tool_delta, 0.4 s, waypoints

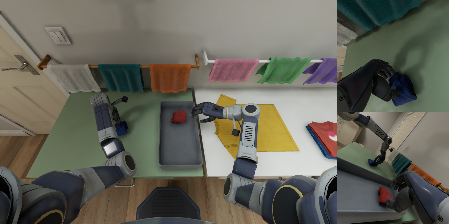R 154 606 380, -44 88 17, -82 -47 33, 37, tips 15 21 124, 21 73 125, 4 73 125, -13 73 122, -28 76 109. L -297 704 418, 14 94 -31, 39 -35 -85, 44, tips 15 -17 124, 21 -76 125, 4 -76 125, -12 -77 122, -28 -78 109. Base. Head 0 55. Camera 1559, 0 82 57, 100 0 0

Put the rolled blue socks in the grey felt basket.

R500500500500500500501t500500500i500499500m500500500r500500500l500499500 L499500498503500501501t500500500i500499500m500499500r500500500l500498500 B500500500
